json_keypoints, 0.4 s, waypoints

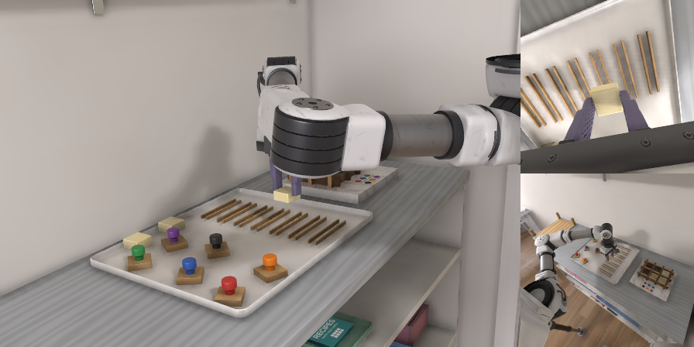R 669 -21 89, 0 1 -100, -98 20 0, 38. Base. Camera 168 886 435, 50 -81 -29, -86 -51 -6
{"arm": {"points": [668.7, -21.6, 208.7, 697.1, -26.5, 88.6, 640.3, -15.2, 88.7]}, "base": [0.0, 0.0, 0.000]}

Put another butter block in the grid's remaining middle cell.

{"arm": {"points": [703.2, -171.1, 224.3, 730.8, -174.7, 104.3, 675.2, -166.6, 104.4]}, "base": [-0.2, 0.0, 0.000]}
